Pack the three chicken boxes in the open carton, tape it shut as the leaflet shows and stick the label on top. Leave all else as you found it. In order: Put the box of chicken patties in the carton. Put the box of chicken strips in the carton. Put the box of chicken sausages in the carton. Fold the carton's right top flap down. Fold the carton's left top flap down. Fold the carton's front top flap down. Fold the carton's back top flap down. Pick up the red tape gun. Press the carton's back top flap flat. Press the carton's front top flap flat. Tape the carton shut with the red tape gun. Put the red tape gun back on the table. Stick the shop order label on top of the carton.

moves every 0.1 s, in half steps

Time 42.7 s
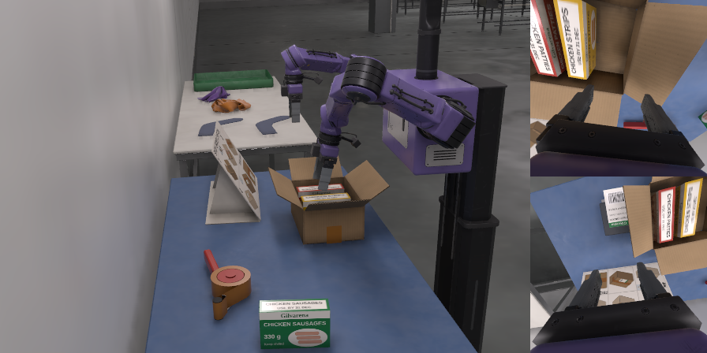C520 R521626740500600500508500400064e586589791 L535653647480598499509501400084e556560577

L478484378498502494500e552514382
L479490388500502494500e552518395
L482494396500502494500e553522407
L482498402499502492500e552526416
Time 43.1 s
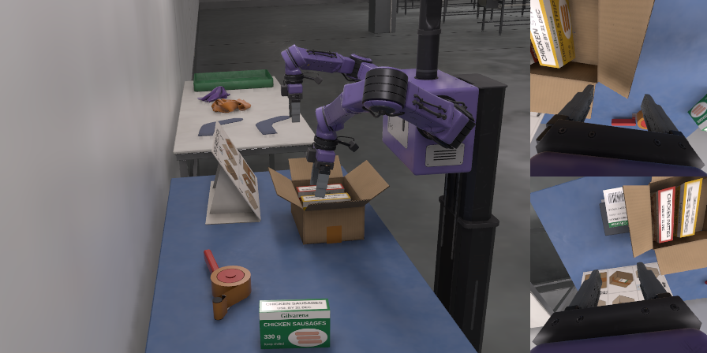C520 R521626740500600500508500400064e586589791 L532651629483599500508501400084e565563558

L482502400497502493500e554530422
L480504396498504494500e558534427
L479504394498504494500e561536430
L478506391500502494500e561538436
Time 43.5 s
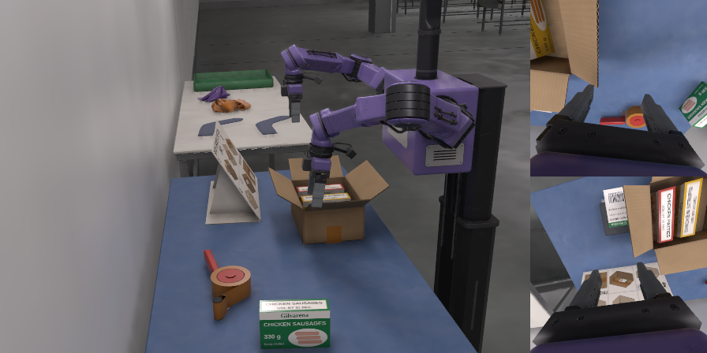C520 R521626740500600500508500400064e586589791 L528652611487599500505500400084e575569545

L478508391500502494500e562540443
L478510391500502494500e558540450
L480510390498502494500e557540457
L479510393497502493500e551536464
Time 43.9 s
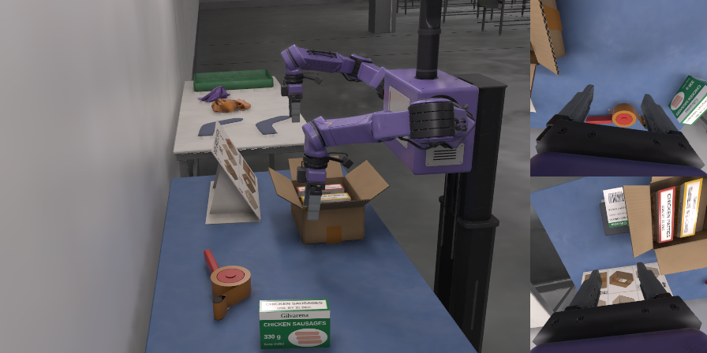C520 R521626740500600500508500400064e586589791 L525653593490600500504501400084e585576535

L480510396497502493500
L481510398500502494500
L480510396500502494500
L477510389
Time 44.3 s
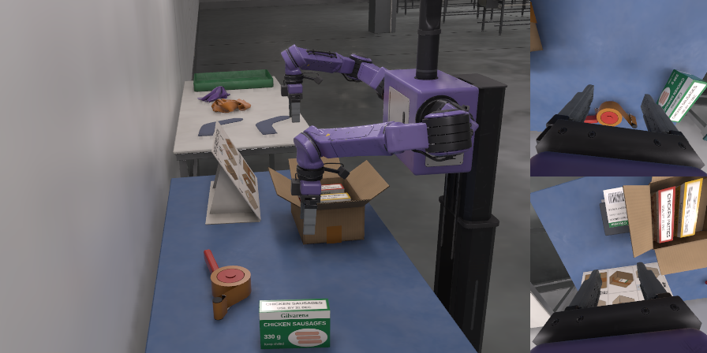C520 R521626740500600500508500400064e586589791 L521655576494600500502501400084e592581531

L476512379499502496500
L474512375499502496500
L475514377499502496500
L476514381499502496500e505516496
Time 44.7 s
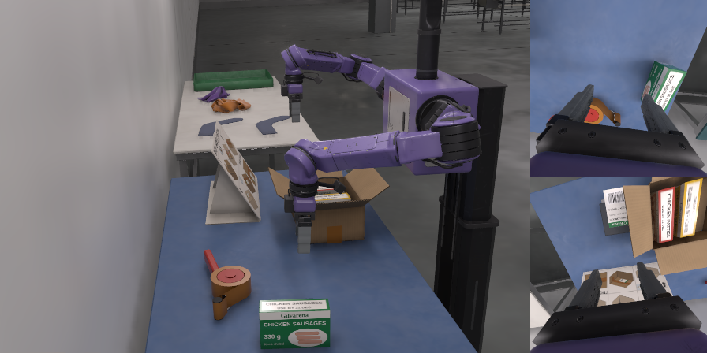C520 R521626740500600500508500400064e586589791 L517657555497600501501501400084e597584529

L476514385499502496500e499514498
L477514387e494510500
L477514389499502496500e484506504
L477514389
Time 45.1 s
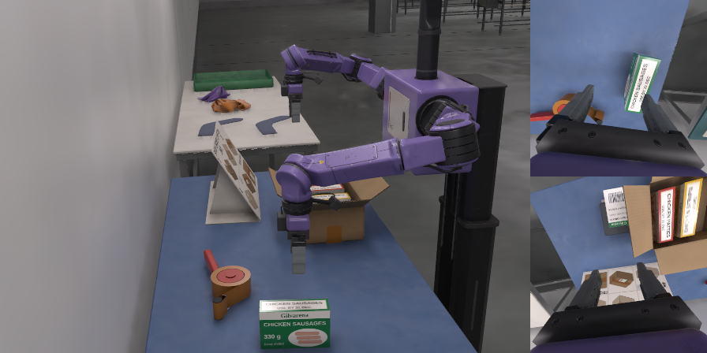C520 R521626740500600500508500400064e586589791 L513659535499600501500501400084e596586529

L478514395499502496500
L483510425
hold
hold
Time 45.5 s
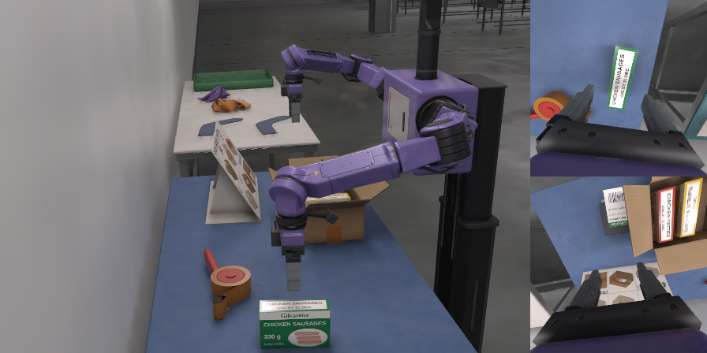C520 R521626740500600500508500400064e586590791 L510661523500600501499501400084e592586530

L500498500
hold
hold
L499532498
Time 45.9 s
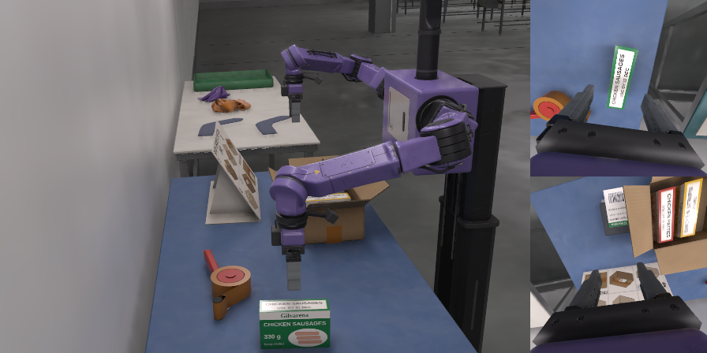C520 R521626740500600500508500400064e585590791 L510661524500600500499500400084e592586530

L499564498500498500500
L500590496
L499594496
L500590496
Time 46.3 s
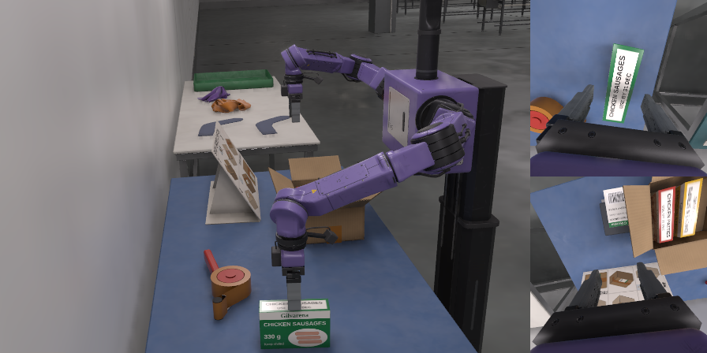C520 R521626740500600500508500400064e585590791 L510675523501600500500500400084e588589531

L500584496e477530507
L501566497
L499548498
L500526500
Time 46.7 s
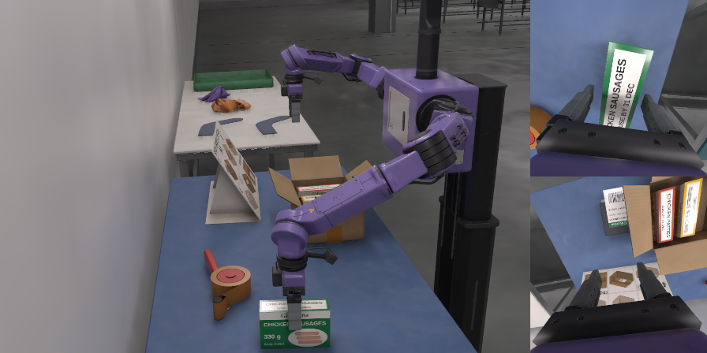C520 R521626740500600500508500400064e586589791 L510686522500600500500500400084e584593533

hold
hold
L501500502500498500460
L500500500500498500460
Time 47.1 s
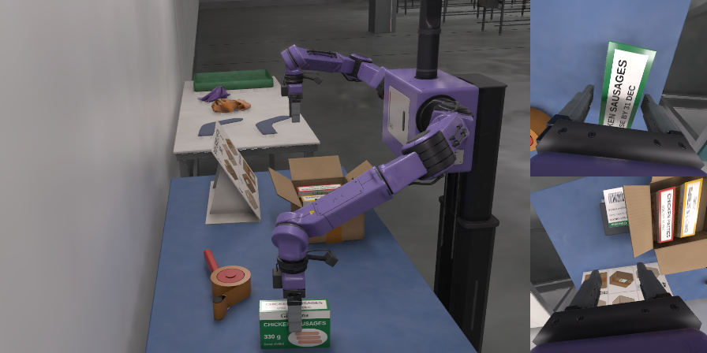C520 R521626740500600500508500400064e586589791 L510687523500600500501500400070e584593533

L500500500500500500460
L500500500500500500460
L500500500500500500490
L500500500500500500490
L500500500500500500490
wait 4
L500466500
L501430502
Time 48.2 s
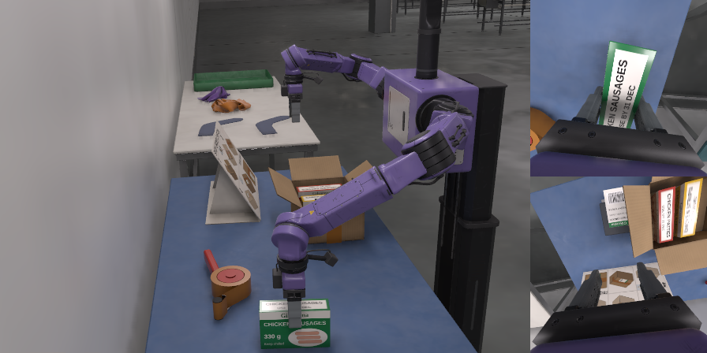C520 R521626740500600500508500400064e586589791 L510686523501600500501500400053e584593533

L500404511
L505402526
L511412551
L514424576
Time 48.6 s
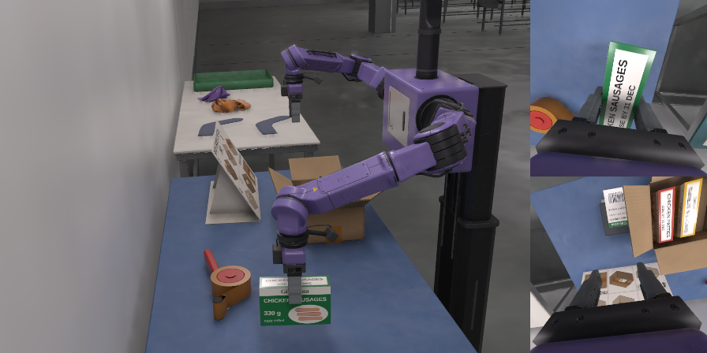C520 R521626740500600500508500400064e586589791 L511671526500600500501500400053e590588531

L520438597500498500500e531492491
L523446611e523494493
L525450619e516492496
L524450621e509480501
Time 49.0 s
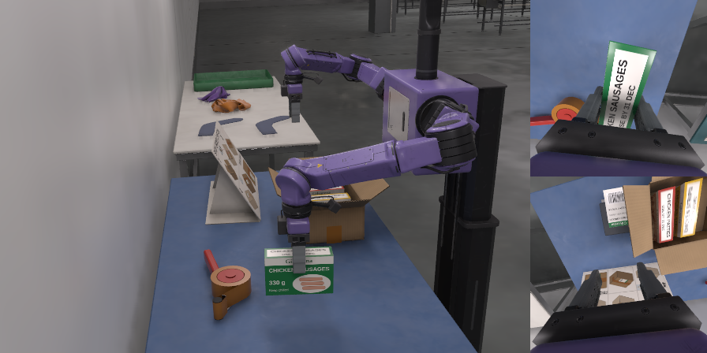C520 R521626740500600500508500400064e585589791 L514662543500600500502500400053e595586529

L526452621e500476504
L526452621500498500500e492474507
L526452621e485472510
L526452621
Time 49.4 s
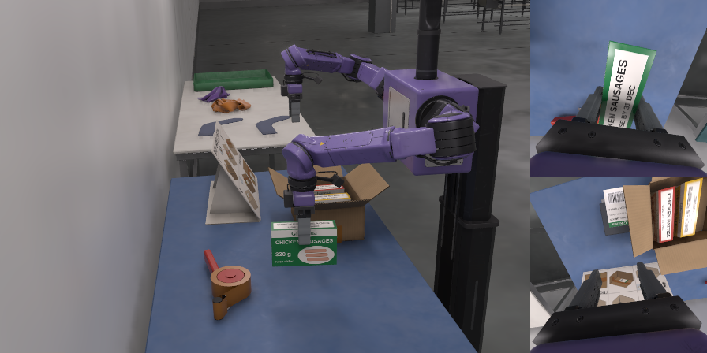C520 R521626740500600500508500400064e585589791 L519654564500600499503499400053e594582530

L524452621502498499500
L524452621
L526452621
L525454619500498500500e460452534
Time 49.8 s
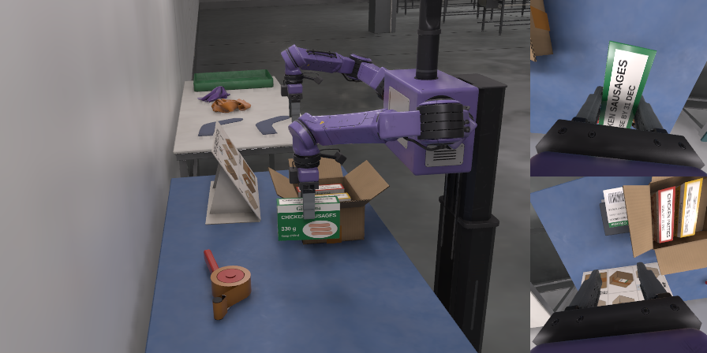C520 R521626740500600500508500400064e585589791 L522647581500600500504500400053e588575534

L527456616
L526460614
L524464610
L525470606502498499500e456456553
